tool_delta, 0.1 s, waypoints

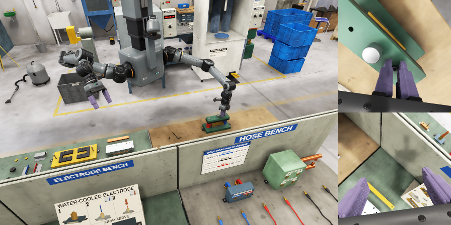R -387 629 885, 40 81 -43, -41 -26 -87, 94. L 434 1088 1318, 0 100 0, 66 0 75, 13. Base. Camera 2072, -2 62 78, 100 3 0

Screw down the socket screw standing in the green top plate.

R500500500 L499500500500500446500 B500500500
